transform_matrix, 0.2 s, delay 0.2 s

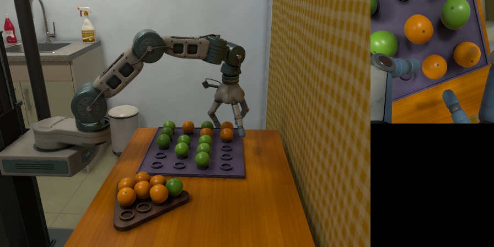R 673 132 89, -4 8 -100, 92 38 0, 57, tips 0 -38 157, 124 0 138, 0 38 157, -124 0 138. Base. Camera 650 -1096 580, -10 92 -37, 99 10 -3
matrix: -0.379 0.925 -0.035 0.673 0.921 0.381 0.080 0.132 0.087 -0.002 -0.996 0.089; gripper: 0.057; thumb: 0.000 -0.038 0.157; index: 0.124 0.000 0.138; middle: 0.000 0.038 0.157; ring: -0.124 0.000 0.138
base: 0.000 0.000 0.000

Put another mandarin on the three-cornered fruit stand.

matrix: -0.379 0.925 -0.035 0.673 0.921 0.381 0.080 0.133 0.087 -0.002 -0.996 0.055; gripper: 0.053; thumb: 0.000 -0.034 0.157; index: 0.123 0.000 0.139; middle: 0.000 0.034 0.157
